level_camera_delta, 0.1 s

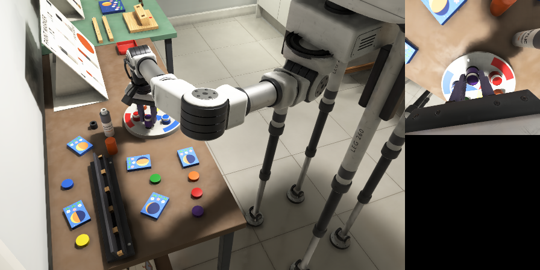R -173 723 821, 0 100 0, -98 0 22, 28. Base. Camera 1534, 0 70 72, 100 -1 0

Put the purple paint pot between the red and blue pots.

R500510500500500500491 B500500500
